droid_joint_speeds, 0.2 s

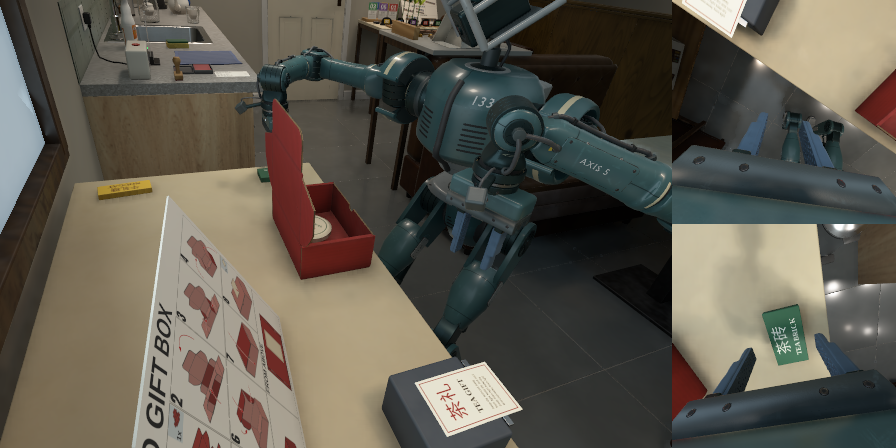R joints 82 84 -78 120 91 -94 58, 357 -372 864, 0 0 -100, -37 -93 -1, 83. L joints 97 58 -77 108 100 -107 52, 419 270 963, 0 0 -100, 1 -100 0, 45. Torso joints 279. Base. Camera 939 499 1334, -58 -60 -54, -75 65 8

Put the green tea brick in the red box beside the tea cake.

[-0.21, 0.11, -0.12, 0.14, -0.17, 0.28, 0.03, 0.25, 0.00, 0.00, 0.00, 0.00, 0.00, 0.00, 0.00, 0.59, 0.000, 0.000, 0.000, 0.00]
